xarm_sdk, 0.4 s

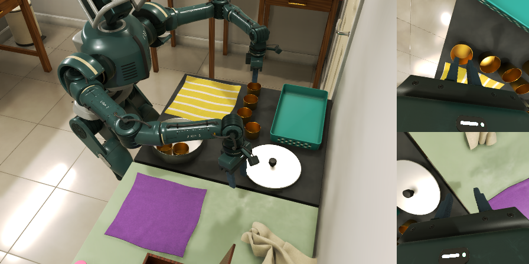R 648 -224 108, 16 -3 -99, -19 -98 0, 50. L 481 316 91, 0 0 -100, 36 -93 0, 19. Base. Camera 917 -928 1057, -36 61 -70, 88 48 -2
right.set_servo_cartesian([648.4, -223.6, 107.9, 179.8, -9.3, -11.0])
right.set_gripper_position(385)
left.set_servo_cartesian([481.0, 315.7, 90.9, -179.8, 0.0, 21.3])
left.set_gripper_position(150)
base.move(0.0, 0.0, 0.0)

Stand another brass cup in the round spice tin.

right.set_servo_cartesian([648.0, -223.2, 107.9, 179.8, -9.3, -11.0])
left.set_servo_cartesian([481.0, 317.5, 77.4, -179.8, 0.0, 21.3])
base.move(0.0, 0.1, 0.0)
